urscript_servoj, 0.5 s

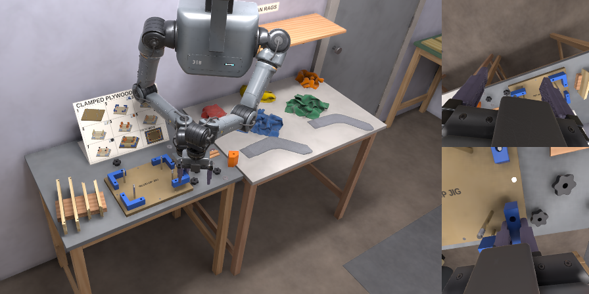R joints -16 14 -42 111 39 -89 152, 251 -105 74, 1 0 -100, -54 84 0, 19. L joints 35 -18 -28 77 6 -115 28, 532 -54 318, 1 0 -100, 0 -100 0, 94. Torso joints 652. Base. Camera 1651 -55 1420, -76 6 -64, 0 100 8
servoj([-0.2834, 0.2508, -0.7366, 1.9363, 0.6831, -1.5489, 2.6527]) # right
rq_move(202) # right
servoj([0.6075, -0.3143, -0.4845, 1.3412, 0.0973, -2.0105, 0.4818]) # left
rq_move(0) # left
set_torso([0.652])
set_base([0.000, 0.000, 0.0000])

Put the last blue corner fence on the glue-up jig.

servoj([-0.3078, 0.1893, -0.6792, 1.8612, 0.6586, -1.4882, 2.6023]) # right
rq_move(254) # right
